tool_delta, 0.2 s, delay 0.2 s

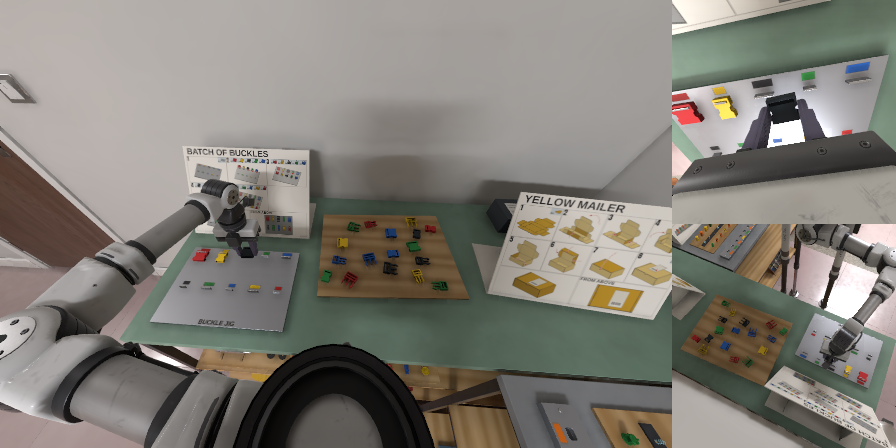R -275 563 416, 0 100 -1, 100 0 0, 37. Base. Camera 624, 0 73 69, 100 0 0

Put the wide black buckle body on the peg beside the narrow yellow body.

R501471505500500508463
